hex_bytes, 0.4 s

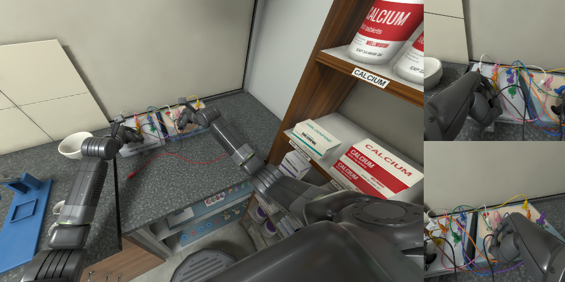R -156 498 564, -69 72 1, 0 -2 100, 0, tips 19 40 105, 20 49 106, 7 45 63, -10 43 56, -22 42 51. L -310 505 490, 48 72 50, 71 2 -71, 2, tips 21 -34 107, 19 -56 108, 7 -45 63, -10 -42 56, -22 -42 51. Base. Camera 572, 0 74 67, 100 0 0

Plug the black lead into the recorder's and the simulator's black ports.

800800800800800800FF88008008008008008008008008008008008008008008007F080A80E800800800FFF800800800800800800800800800800800800800800800800800800
